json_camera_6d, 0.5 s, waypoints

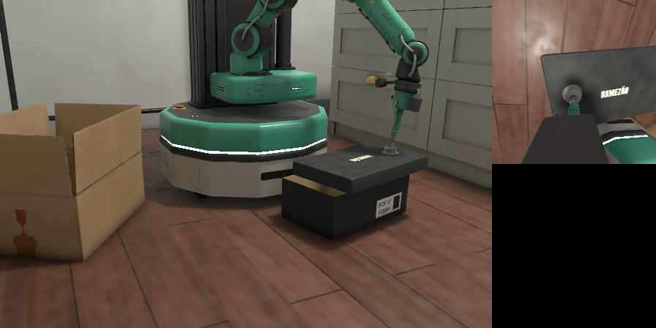R 396 -28 1255, -18 96 23, -78 1 -63, 0. Camera 508, 0 -96 -29
{"arm": {"position": [0.396, -0.028, 1.255], "rotation": [0.605, 0.294, -0.740, -0.775, 0.006, -0.632], "gripper": 0.000}}

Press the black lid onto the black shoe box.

{"arm": {"position": [0.368, -0.032, 1.286], "rotation": [0.605, 0.296, -0.739, -0.774, -0.001, -0.634], "gripper": 0.000}}
